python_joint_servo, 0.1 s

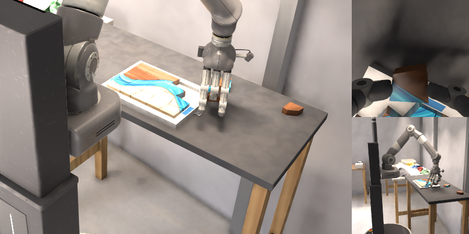R joints -15 37 -43 114 23 50 91, 525 -166 72, 0 0 -100, -89 -45 0, 43, tips 0 -35 158, 30 100 175, 0 31 160, -30 106 171. Torso joints 771. Base. Camera -679 -729 926, 70 40 -59, 55 -83 9
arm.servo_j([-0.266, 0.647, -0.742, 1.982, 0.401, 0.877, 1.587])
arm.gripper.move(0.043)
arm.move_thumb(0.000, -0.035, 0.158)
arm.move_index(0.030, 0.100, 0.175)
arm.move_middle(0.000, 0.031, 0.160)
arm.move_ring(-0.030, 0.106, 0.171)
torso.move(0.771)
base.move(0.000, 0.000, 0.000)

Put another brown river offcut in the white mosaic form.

arm.servo_j([-0.251, 0.587, -0.659, 2.028, 0.347, 0.821, 1.369])
arm.gripper.move(0.029)
arm.move_thumb(0.000, -0.029, 0.155)
arm.move_index(0.030, 0.099, 0.175)
arm.move_middle(0.000, 0.020, 0.156)
arm.move_ring(-0.030, 0.101, 0.174)
